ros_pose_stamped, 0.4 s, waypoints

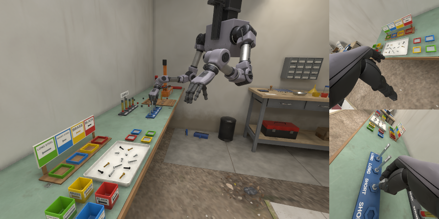R 502 -270 69, 2 2 -100, 84 54 2, 4, tips 15 37 124, 21 56 125, 5 55 124, -12 42 57, -28 40 51. L 593 425 283, 0 0 -100, -100 0 0, 96, tips 15 12 123, 26 -105 124, 5 -106 125, -16 -106 122, -40 -102 103. Base. Camera 1080 1004 464, -45 -84 -31, -88 47 2
right_pose: {position: {x: 0.5025, y: -0.2702, z: 0.0688}, orientation: {x: 0.481, y: 0.877, z: 0.012, w: 0.003}}
right_gripper: {position: 0.0039}
right_thumb: {thumb_x: 0.0149, thumb_y: 0.0366, thumb_z: 0.1239}
right_index: {index_x: 0.0212, index_y: 0.0562, index_z: 0.1254}
right_middle: {middle_x: 0.0050, middle_y: 0.0549, middle_z: 0.1244}
right_ring: {ring_x: -0.0117, ring_y: 0.0422, ring_z: 0.0567}
right_little: {little_x: -0.0276, little_y: 0.0396, little_z: 0.0514}
left_pose: {position: {x: 0.5925, y: 0.4245, z: 0.2826}, orientation: {x: 0.707, y: -0.707, z: 0.000, w: 0.000}}
left_gripper: {position: 0.0960}
left_thumb: {thumb_x: 0.0150, thumb_y: 0.0120, thumb_z: 0.1231}
left_index: {index_x: 0.0259, index_y: -0.1054, index_z: 0.1244}
left_middle: {middle_x: 0.0050, middle_y: -0.1062, middle_z: 0.1253}
left_ring: {ring_x: -0.0161, ring_y: -0.1063, ring_z: 0.1217}
left_little: {little_x: -0.0397, little_y: -0.1020, little_z: 0.1032}
base: {forward: 0.0000, left: 0.0000, turn_left: 0.000}

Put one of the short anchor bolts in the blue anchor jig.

right_pose: {position: {x: 0.5024, y: -0.2703, z: 0.0697}, orientation: {x: 0.481, y: 0.877, z: 0.011, w: 0.003}}
right_gripper: {position: 0.0054}
right_thumb: {thumb_x: 0.0147, thumb_y: 0.0356, thumb_z: 0.1240}
right_index: {index_x: 0.0212, index_y: 0.0571, index_z: 0.1253}
right_middle: {middle_x: 0.0050, middle_y: 0.0558, middle_z: 0.1242}
right_ring: {ring_x: -0.0118, ring_y: 0.0421, ring_z: 0.0564}
right_little: {little_x: -0.0276, little_y: 0.0402, little_z: 0.0514}
base: {forward: 0.0001, left: -0.0002, turn_left: 0.000}
